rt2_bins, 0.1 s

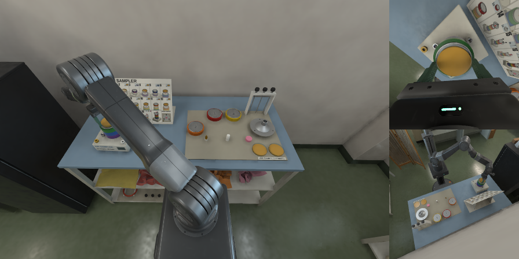R 522 505 937, 0 0 -100, 81 -59 0, 86. Base. Head 1 49. Camera -91 5 1571, 65 1 -76, 2 -100 0

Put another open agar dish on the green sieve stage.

0 128 128 126 128 128 128 67 128 128 128 128 128
